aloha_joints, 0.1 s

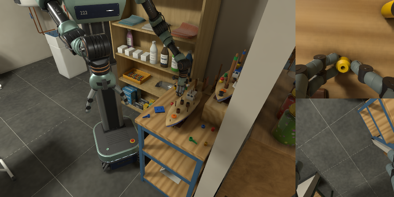R joints 46 -18 63 -13 -110 -82, 615 -88 353, 0 0 -100, 0 100 0, 126, tips 0 -75 146, 12 74 147, -12 74 147. L joints -16 34 71 40 -55 -73, 292 488 18, 7 -1 -100, -50 86 -4, 18, tips 0 18 146, 12 -17 147, -12 -17 147. Torso joints 931. Base. Camera 1148 -138 785, -73 30 -62, 38 92 0
[-0.280, 0.591, 1.244, 0.705, -0.958, -1.267, 0.14, 0.000, 0.018, 0.146, 0.012, -0.017, 0.147, -0.012, -0.017, 0.147, 0.799, -0.308, 1.103, -0.227, -1.917, -1.425, 1.00, 0.000, -0.075, 0.146, 0.012, 0.074, 0.147, -0.012, 0.074, 0.147, 0.931, 0.000, 0.000, 0.000]

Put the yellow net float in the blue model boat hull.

[-0.281, 0.591, 1.244, 0.704, -0.958, -1.266, 0.01, 0.000, 0.016, 0.146, 0.012, -0.016, 0.147, -0.012, -0.015, 0.147, 0.800, -0.308, 1.101, -0.227, -1.917, -1.425, 1.00, 0.000, -0.075, 0.146, 0.012, 0.074, 0.147, -0.012, 0.074, 0.147, 0.931, 0.000, 0.000, 0.000]
